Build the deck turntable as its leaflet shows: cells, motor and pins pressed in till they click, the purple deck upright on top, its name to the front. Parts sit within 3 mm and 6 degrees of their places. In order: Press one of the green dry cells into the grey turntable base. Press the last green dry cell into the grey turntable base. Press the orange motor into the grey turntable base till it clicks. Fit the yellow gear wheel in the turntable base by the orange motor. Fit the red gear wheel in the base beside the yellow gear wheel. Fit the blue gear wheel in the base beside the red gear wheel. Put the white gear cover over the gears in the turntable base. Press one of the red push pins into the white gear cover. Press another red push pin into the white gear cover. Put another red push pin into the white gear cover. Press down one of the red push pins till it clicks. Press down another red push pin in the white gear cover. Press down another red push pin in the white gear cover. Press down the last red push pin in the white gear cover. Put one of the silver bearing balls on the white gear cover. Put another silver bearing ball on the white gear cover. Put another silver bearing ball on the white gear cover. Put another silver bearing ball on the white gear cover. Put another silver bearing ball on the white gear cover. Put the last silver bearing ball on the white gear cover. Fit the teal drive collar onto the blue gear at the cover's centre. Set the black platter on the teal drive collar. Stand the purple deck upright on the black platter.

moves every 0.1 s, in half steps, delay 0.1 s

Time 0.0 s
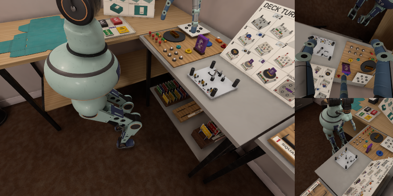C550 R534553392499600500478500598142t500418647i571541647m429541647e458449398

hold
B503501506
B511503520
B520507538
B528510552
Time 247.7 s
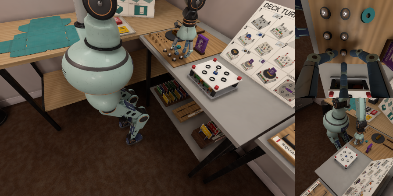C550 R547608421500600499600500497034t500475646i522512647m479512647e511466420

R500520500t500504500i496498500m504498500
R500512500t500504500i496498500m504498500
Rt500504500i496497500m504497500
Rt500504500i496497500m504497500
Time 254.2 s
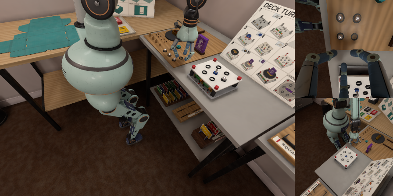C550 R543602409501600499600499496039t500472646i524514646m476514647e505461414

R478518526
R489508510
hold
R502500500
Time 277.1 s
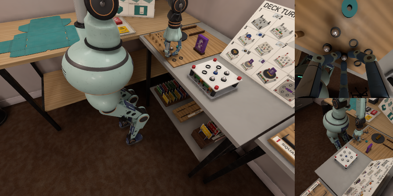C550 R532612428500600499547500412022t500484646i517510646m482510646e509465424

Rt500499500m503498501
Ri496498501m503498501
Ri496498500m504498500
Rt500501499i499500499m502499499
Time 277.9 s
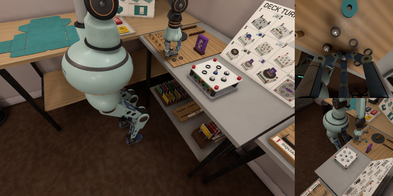C550 R532612428500600499547500412012t500486646i512507645m487507646e509465424

R503484497t500506498i492496496m508495496
R507468489i491495496m509495495
R523458464t500507497m510495495
R541456438
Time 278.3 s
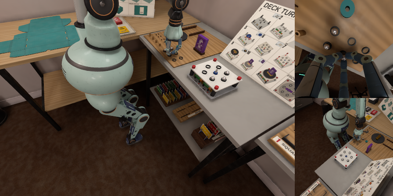C550 R533608427500600499547500412011t500487646i511506645m487507646e506463423

R551460424
R555466416
R555472414
R555474412
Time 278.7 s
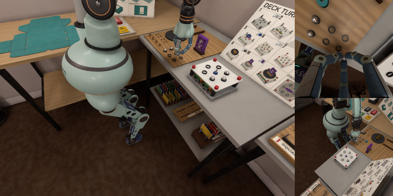C550 R543600411500600500547500412011t500487646i511506646m488507646e503460414

R555478412
R557482413
R557486413
R555492416
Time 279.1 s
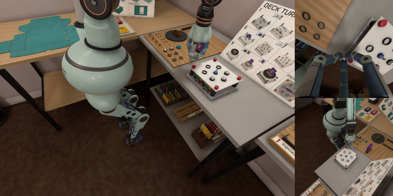C550 R555595392500600500547500412011t500487646i511506646m488507646e506461406

R542504436
R526514459i490496495
R513512478
hold
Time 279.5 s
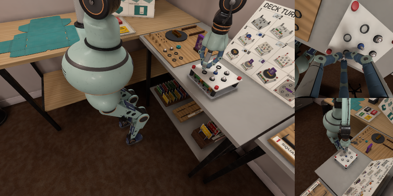C550 R564595377499600500547500412011t500487646i511506646m488507646e512466399

hold
hold
R502512500498500500500
R502522500
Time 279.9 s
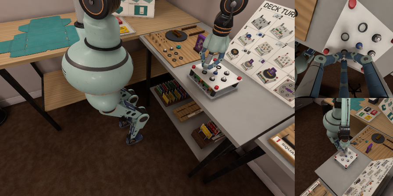C550 R564595377500600500547500412011t500487646i511507646m488507646e513466399

R501522502
R500516502
R500508500
R500504500
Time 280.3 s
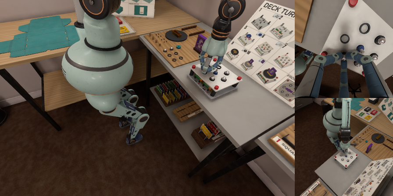C550 R565600377500600499547499412011t500487646i511507646m488507646e515468399

hold
hold
Rt500504498i495498498m505498498
Rt500501500i499500500m501500500
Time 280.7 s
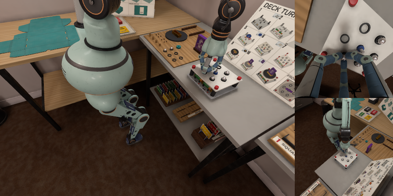C550 R565600377500600499547499412011t500487646i511507646m488507645e515469399

Rt500498500i502501500m498501500
Rt500496500i503502500m496502500
hold
Ri502501500
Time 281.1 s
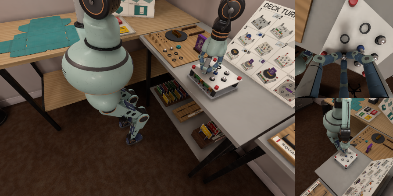C550 R565600377500600499547499412016t500484646i514508646m487507644e515469399

Rt500499500m496502502
Rt500498500i501501500m498501501
R500488500i502501500m499501501
R500468502
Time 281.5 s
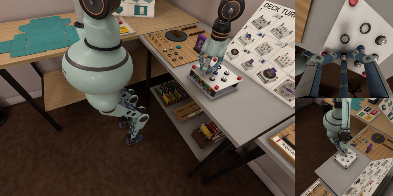C550 R565600377500600499547499412021t500481646i515509646m484509646e515469399

R491460521t500499500
R477464552
R467478579
R460494591
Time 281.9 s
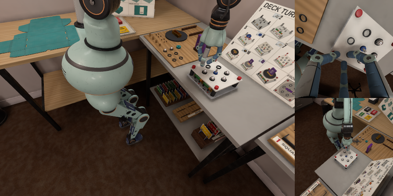C550 R562592385500600499547499412023t500480646i517510646m483510646e509464403

R459508597
R459514597502500500500
R459518597
R459522597
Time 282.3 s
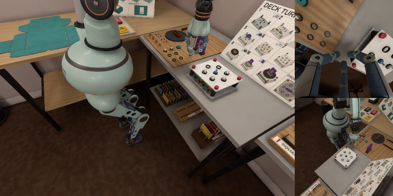C550 R553594406500600498547498412023t500480646i517510646m483510646e503460411

R459526597
R459528597
R460530593
R460532593
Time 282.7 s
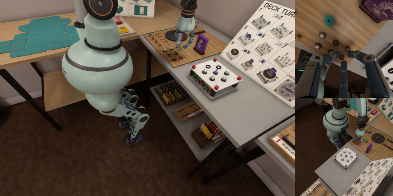C550 R544600427500600498547498412023t500480646i517510646m483510646e502460420

R466532582
R476528560
R485520538
R494508515
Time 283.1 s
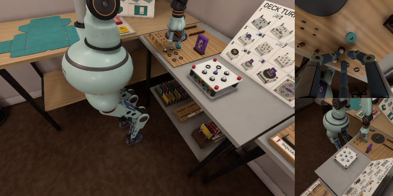C550 R537606443500600498547498412023t500480646i517510646m483510646e504463429

hold
hold
R500502500501500502500
hold
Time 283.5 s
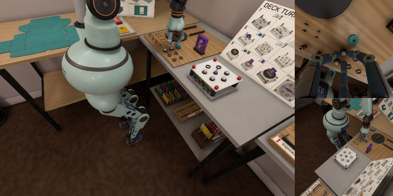C550 R537606443500600499547499412023t500480646i517510646m483510646e505464430

hold
hold
R500512500500500498500
R500524500
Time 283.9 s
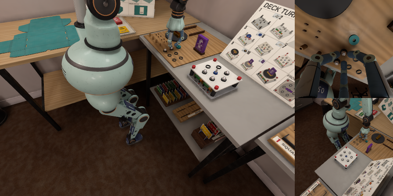C550 R537607444500600499547500412023t500480646i517510646m483510646e505464430

R500526500
R500520500
R500510500
hold
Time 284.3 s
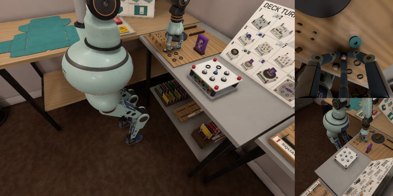C550 R537612444500600499547500412023t500480646i517510646m483510646e509467432

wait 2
Rt500504500i496498500m504498500
hold
Rt500504500m504498500
Rt500504500i496498500m504497500
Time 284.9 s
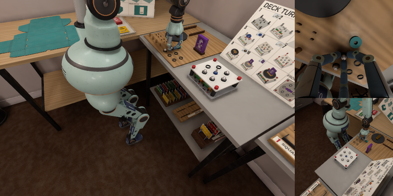C550 R537612443500600500547500412018t500483646i514508646m486509646e509468432

Rt500504500i496498500m502499500
Rt500501499i499499499m502499499
Rt500503498i495497497m506496497
Rt500504498i494496496m507495496
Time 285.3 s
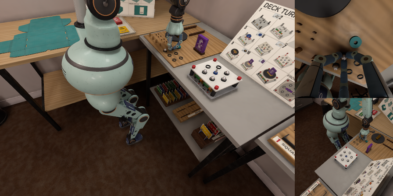C550 R537612443500600500547500412014t500486647i513508647m487508647e509467432

Rt500506497i492496496m508495495
Rt500506497i492495496m509495495
Rt500507497i491495495m509494495
Rt500507497i490494495m510494495
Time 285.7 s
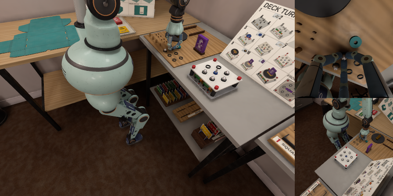C550 R537612443500600499547500412012t500486646i512507646m488507646e509467432

hold
R502490499
R505470495
R517456479
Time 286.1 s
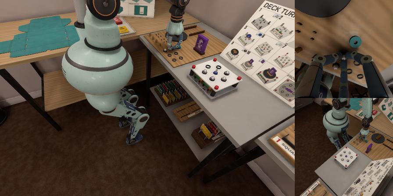C550 R537611443500600499547500412011t500486646i512506646m489507646e508467432

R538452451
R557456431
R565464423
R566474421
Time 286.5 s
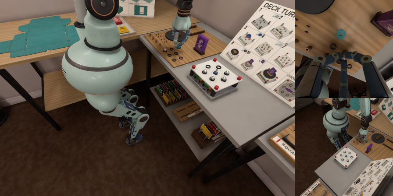C550 R544601434500600500547500412011t500486646i512506646m489507646e504462424

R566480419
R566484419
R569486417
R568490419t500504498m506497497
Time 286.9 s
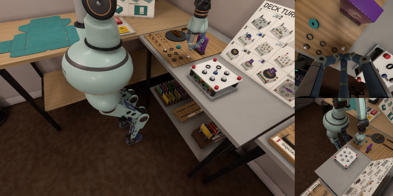C550 R559596416500600500547500412000t500491644i507503643m494503643e508463416

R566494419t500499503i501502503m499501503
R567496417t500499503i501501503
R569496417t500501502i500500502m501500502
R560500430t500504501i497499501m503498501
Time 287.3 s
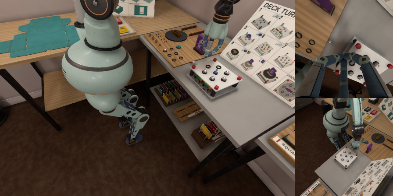C550 R574595398499600500547501412003t500490646i508504646m493504646e515468408

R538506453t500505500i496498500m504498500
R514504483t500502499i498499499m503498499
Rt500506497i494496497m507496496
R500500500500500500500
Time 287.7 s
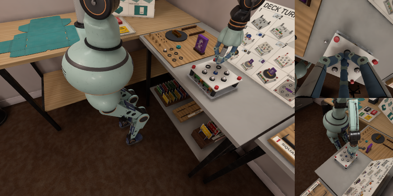C550 R582595387499600500547500412000t500492648i507504647m493504648e521473403

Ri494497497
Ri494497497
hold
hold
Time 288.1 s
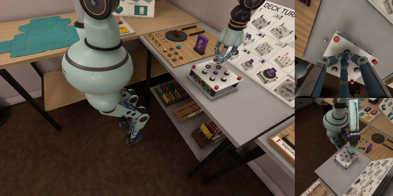C550 R582595387499600500547500412000t500493647i507504647m494504647e521473403

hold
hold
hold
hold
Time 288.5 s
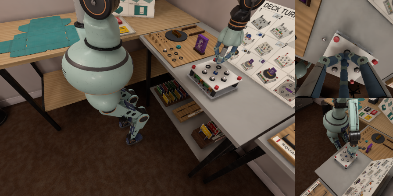C550 R582595387499600500547500412000t500493647i507504647m494504647e521473403

R491496510499502496500t500505498m506496497
R481494520498504491500t500499499i499500498m501499498
R471494534495504485500t500492499i507504499m493504499
R463498545494506482500t500488499i510506499m489506499
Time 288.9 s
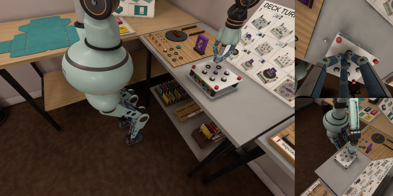C550 R580594390503600499545498411000t500492647i507504647m494504647e518471404

R457508552492508480500
R458524550493508478500
R464546541494506482500
R472562532495504486500
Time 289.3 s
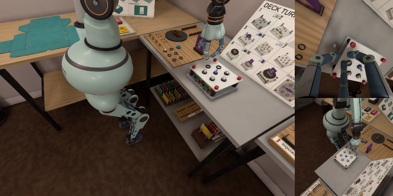C550 R572597400518598493540486409022t500481646i516509646m484509646e510464411

R485558521
R494542509
R496524501
R498508500500500498500
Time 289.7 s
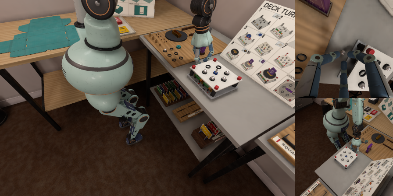C550 R569608405524597491537482409024t500480646i517510646m483510646e516469414

R500500500
hold
hold
R504512499
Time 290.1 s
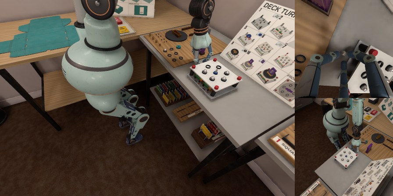C550 R568609405524597491537482409024t500480646i517510646m483510646e516469414

R506522499
R506524499
R504520499500502500500
R502512499
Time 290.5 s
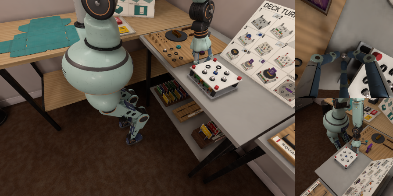C550 R569613404524597491537482409024t500480646i517510646m483510646e520472414

R500506498500500500500
Rt500497502
hold
Rt500501502i497498500m504498500
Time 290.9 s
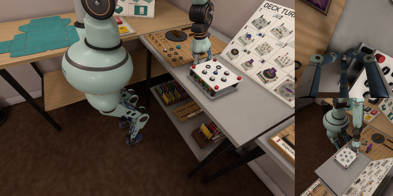C550 R569614405524597491537483409022t500483645i517510646m483510646e521473414

R503504497
Rt500502501i497498500m504498500
Rt500502501i496498500m504497500
Rt500502501m504497500
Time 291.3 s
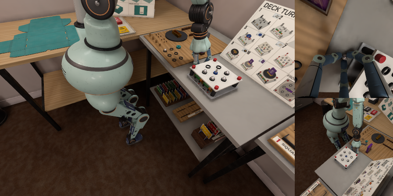C550 R569614405524597491537483409015t500486645i514508646m486508646e520473414

Rt500502501i501501500m499500500
Rt500499501i499500500m501500500
Rt500501499i494497497m505498497
Rt500503498i489494495m509495496
